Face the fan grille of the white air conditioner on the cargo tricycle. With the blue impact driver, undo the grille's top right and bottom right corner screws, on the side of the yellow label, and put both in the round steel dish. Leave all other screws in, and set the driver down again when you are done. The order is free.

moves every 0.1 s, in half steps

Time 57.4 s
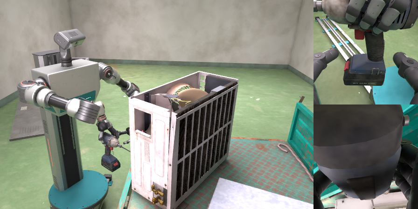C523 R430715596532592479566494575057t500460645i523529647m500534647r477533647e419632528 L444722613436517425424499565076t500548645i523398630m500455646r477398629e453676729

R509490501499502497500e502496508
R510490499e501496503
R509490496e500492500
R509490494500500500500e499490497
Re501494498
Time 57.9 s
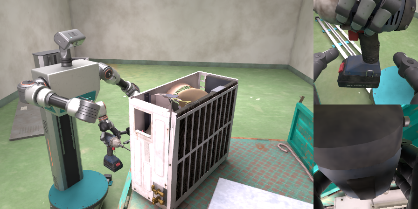C523 R434715595534592479566493575057t500460645i523529647m500534647r477533647e420631528 L444722613436517425424499565076t500548645i523398630m500455646r477398629e453676729

R500490500
hold
hold
R497488501 L489502469t500503500m500496500
R498488499 L478504438t500505500m500494500
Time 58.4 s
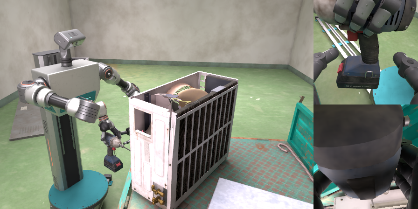C523 R434715595534592479566493575057t500460645i523529647m500534647r477533647e419631528 L443723610436517425424499565077t500548645i523398630m500454646r477398629e453678727

R501488498 L469506437
R501486498 L465508451
R500486500 L469508464
L476506475
R499488502 L487502487
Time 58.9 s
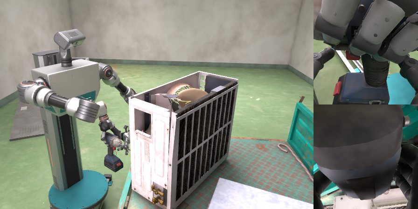C523 R435714594534592479566493575057t500460645i523529647m500534647r477533647e419630527 L435725597436517425424499565086t500553645i523398630m500449646r477398629e451686719

hold
R497490501
hold
hold
hold
R499490502
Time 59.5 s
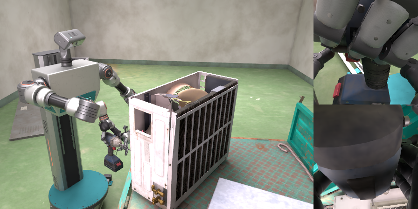C523 R435714594534592479566493575057t500460645i523529647m500534647r477533647e419630527 L435725597436517425424499565086t500553645i523398630m500449646r477398629e451686719

hold
R500488500
hold
R497488501
hold
hold
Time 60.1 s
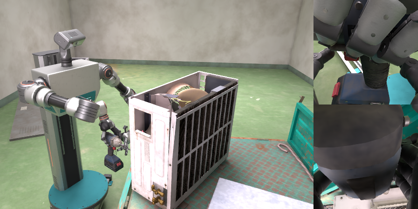C523 R435713594534592479566493575057t500460645i523529647m500534647r477533647e419630526 L435725597436517425424499565086t500553645i523398630m500449646r477398629e451686719

hold
R497492501
hold
R500490500
R500490500
R501490498
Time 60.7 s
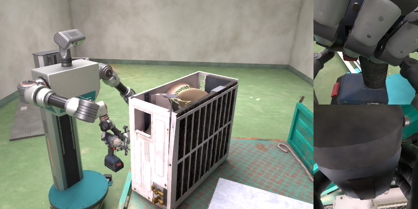C523 R435714594534592479566493575057t500460645i523529647m500534647r477533647e419630526 L435725597436517425424499565086t500553645i523398630m500449646r477398629e451686719

R501490498
R502490497
R505490496
R506490494
R507490493
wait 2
R505492496
